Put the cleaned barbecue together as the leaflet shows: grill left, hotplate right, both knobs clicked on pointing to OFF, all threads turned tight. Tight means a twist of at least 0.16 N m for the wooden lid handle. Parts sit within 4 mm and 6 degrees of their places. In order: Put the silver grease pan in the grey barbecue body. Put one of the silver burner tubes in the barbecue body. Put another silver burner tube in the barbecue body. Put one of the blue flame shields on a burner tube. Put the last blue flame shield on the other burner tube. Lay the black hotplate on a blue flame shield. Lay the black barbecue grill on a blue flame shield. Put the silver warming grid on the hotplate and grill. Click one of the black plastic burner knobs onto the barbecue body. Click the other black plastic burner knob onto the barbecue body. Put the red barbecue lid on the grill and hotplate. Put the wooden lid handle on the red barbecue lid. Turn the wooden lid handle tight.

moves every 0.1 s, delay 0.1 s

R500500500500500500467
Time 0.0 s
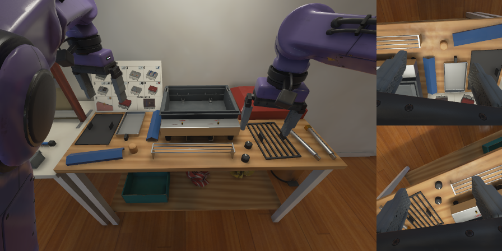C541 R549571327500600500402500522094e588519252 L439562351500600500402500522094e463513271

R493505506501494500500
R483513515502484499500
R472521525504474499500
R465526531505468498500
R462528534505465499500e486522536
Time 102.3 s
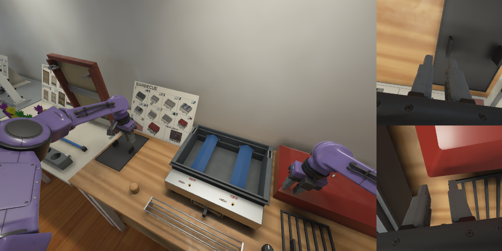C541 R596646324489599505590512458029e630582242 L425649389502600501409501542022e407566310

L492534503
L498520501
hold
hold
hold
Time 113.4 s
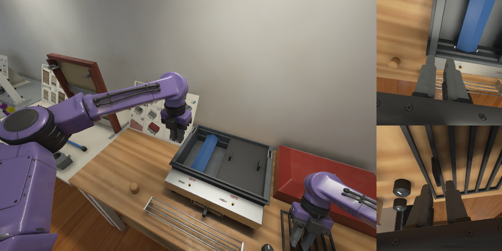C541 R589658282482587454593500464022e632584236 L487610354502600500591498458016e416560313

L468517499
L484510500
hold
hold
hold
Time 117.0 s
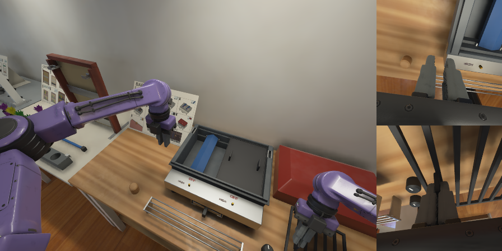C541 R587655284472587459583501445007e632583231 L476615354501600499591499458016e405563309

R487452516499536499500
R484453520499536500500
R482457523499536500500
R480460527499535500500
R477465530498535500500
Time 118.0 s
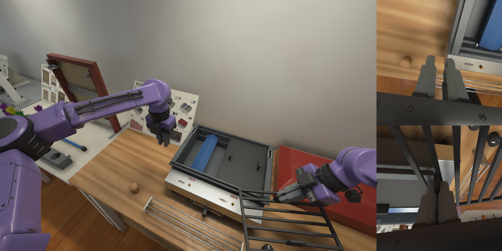C541 R570623307451587509484501401007e633576225 L476615354501600499591499458016e406563309

R471490539499535501500
R471492540499535501500
R471493540499535501500
R472493540499535502500e487489542
R472493539499535502500e482489547
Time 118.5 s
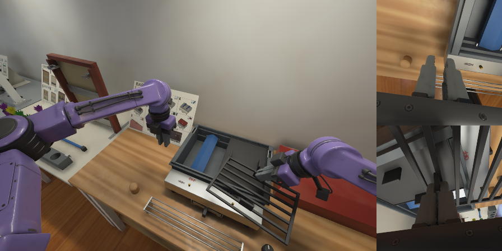C541 R560620322461587531440502420007e631573238 L476615354501600499591499458016e406563309

R472494538499535502500 Le500504501
R472494538499535501500
R473495538500535501500
R473495538500535501500
R473496537500535501500
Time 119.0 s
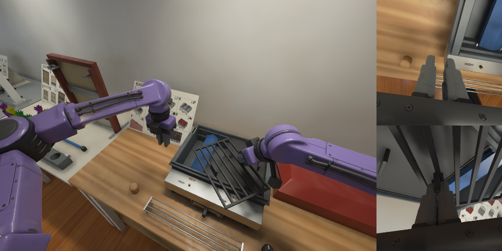C541 R548619339483587547407501463007e621567259 L476615354501600499591499458016e405564309

R473497536500534501500e451484546
R473498536501534501500e446487543
R474503535501534502500
R475508533501534502500
R482517524501527501500
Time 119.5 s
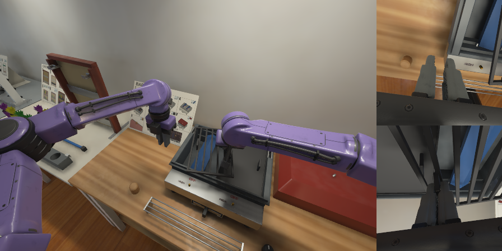C541 R537621357512587548402501521007e599559279 L476615354501600499591499458016e406564309

R488522514502519501500
R495517505502509501500e487510508
Re498508503
hold
R500497499
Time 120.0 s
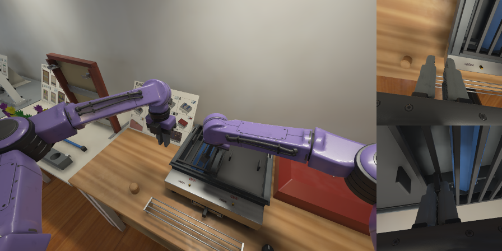C541 R533628362522587544410501543007e585561286 L476615354501600499591498458016e406564308

hold
R499497499502500502500
R499497499
hold
hold
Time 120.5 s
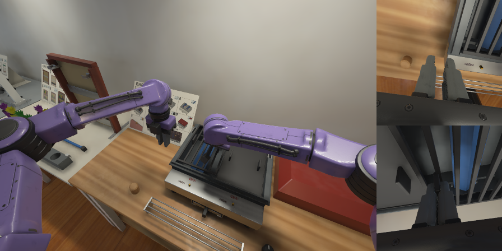C541 R533628362521587545409500542007e585561286 L476615354501600499591498458016e406564308

R499497499502500502500
R499499499502500503500
R499504498
R500509498
R500512499
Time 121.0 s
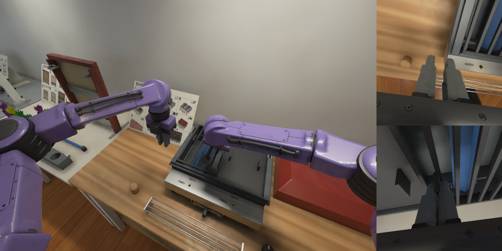C541 R533629362520587546409499542007e586562286 L476615354501600499591498458016e406564309

R499512499
R499508499
hold
hold
R500498499501500502500
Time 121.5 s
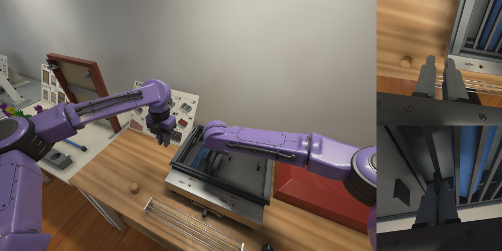C541 R533634362520586546410498543007e585564287 L476615354501600499591498458016e406564309

hold
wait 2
R500501500500500500510
R500501500500500500509
hold
R499501499500500501500
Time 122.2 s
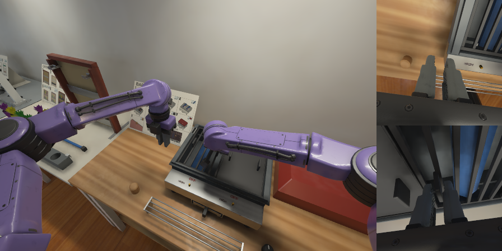C541 R533634362521586547409499542016e585564287 L476615354501600499591498458016e406565309

R500492499 L495496500
R500477499e503491497 L485490500
R496466492499494500500e509486493 L473481499
R487464478497484501500e518487489 L464475499
R479474462495474501500e525490486 L461475499
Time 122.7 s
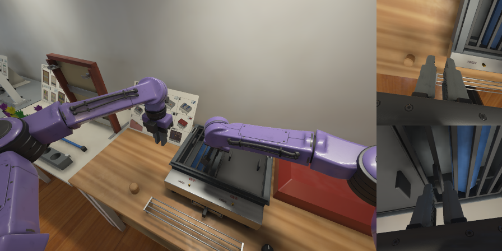C541 R532628361519586547409498541016e586561286 L472613354501600499591499458016e403564307

R473487450494467501500e527497486 L462481499
R470501443494464500540e526503487 L471489499
R469509440494463500540e521508490 L483495500
R468515439493462499540e517511493
R469517438493462498511e512513496
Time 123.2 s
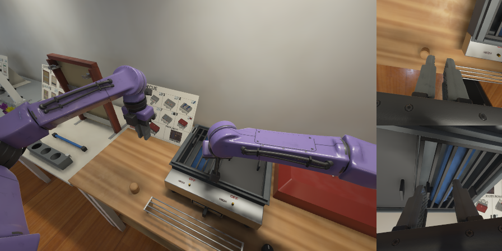C541 R522623342498590544400499498055e597560280 L458605354501600499591498458016e395563301

R470520438493462498500e508516499
R470522438494462497500e503516502
R471526439494463497500e498518505
R472529441494463496500e493520508
R475535446495463496500e491524509
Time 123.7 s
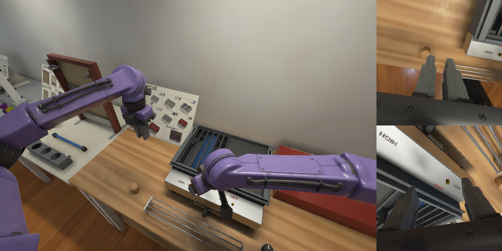C541 R509631316481594530416500446066e600566280 L458605354501600499591499458016e394563301

R478543452495462495500e487529511
R484547463496467496500e487532510
R490546477497476497500e489530507
R496536489499486498500e495525503
R499521496e498515501
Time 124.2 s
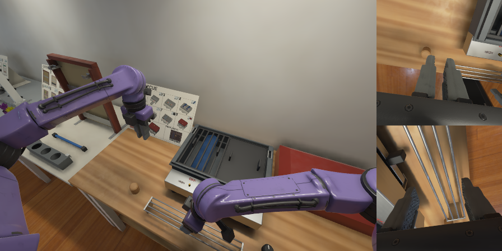C541 R500649298476596513452500412066e595578284 L458605354501600499591499458016e395563301

Re500506500
hold
R500500500500500500500
hold
hold
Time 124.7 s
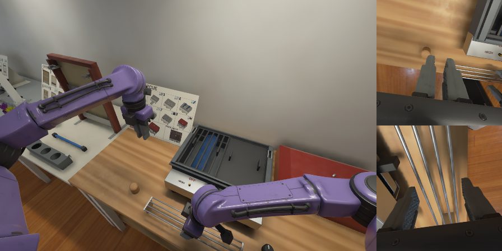C541 R500654297477597511458500409066e595581284 L458605354501600499591498458016e395563301

R500501501
R500504501
R500509501
R500514501
R501516500
R501515500
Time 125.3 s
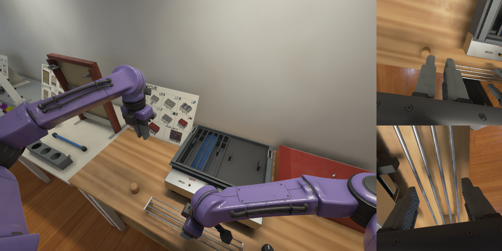C541 R500656297477597511458500409066e594582284 L458605354501600499591499458016e395563301

hold
R500504500
hold
hold
R500500500500499500460
